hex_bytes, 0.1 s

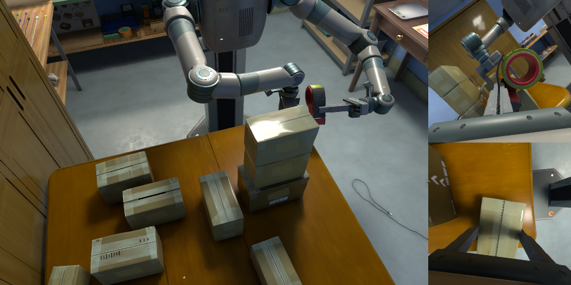R 252 977 909, -1 100 0, -1 0 100, 104. L 400 906 918, -100 1 -8, -6 52 85, 3. Base. Camera 1085, -3 77 64, 100 4 0

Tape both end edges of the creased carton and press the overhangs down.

8008008008008008003627BA78E80B800800800FFF800800800
